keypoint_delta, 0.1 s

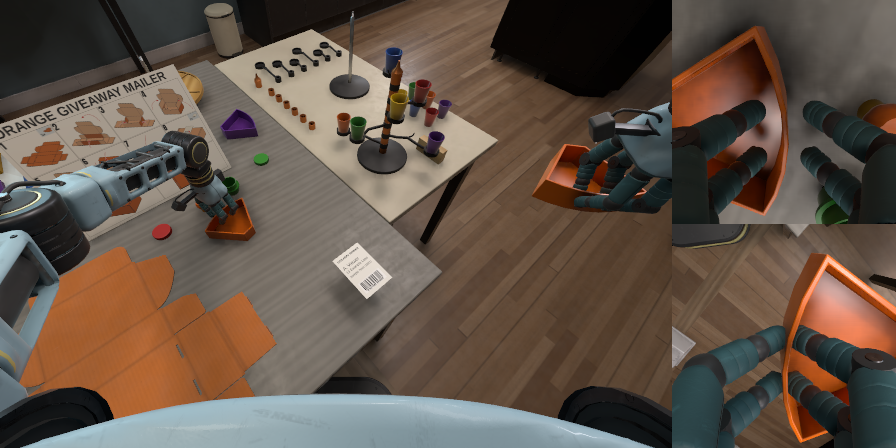R 362 309 244, 0 100 1, 10 -1 99, 0, tips 18 -4 130, 19 9 130, -19 6 130, -19 -6 130. L -310 628 446, 0 100 -1, -82 1 57, 23, tips 19 20 131, 19 -20 131, -19 -20 131, -19 20 131. Base. Head 0 57. Camera 658, 0 84 55, 100 0 0

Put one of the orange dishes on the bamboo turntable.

R500500500500499499500499499t499527481i500459464m501458459r501539466 L501502499499500502499500502t500499501i500501500m500500500r500500500 B500500500 E500500
